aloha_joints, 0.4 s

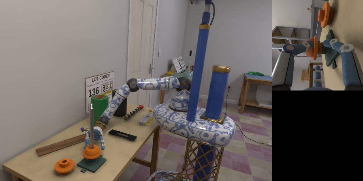R joints -30 88 15 63 86 69 53, 377 564 65, -40 91 -9, -33 -23 -91, 70, tips 0 -20 147, 21 12 147, -73 42 146. Torso joints 585. Base. Camera -294 1186 651, 50 -82 -28, -84 -53 6
[-0.524, 1.531, 0.267, 1.097, 1.502, 1.199, 0.925, 0.49, 0.000, -0.020, 0.147, 0.021, 0.012, 0.147, -0.073, 0.042, 0.146, 0.585, 0.000, 0.000, 0.000]

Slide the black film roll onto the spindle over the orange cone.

[-0.469, 1.347, 0.256, 1.343, 1.525, 1.215, 0.866, 0.71, 0.000, -0.061, 0.147, 0.053, 0.030, 0.147, -0.053, 0.030, 0.147, 0.585, 0.000, 0.000, 0.000]
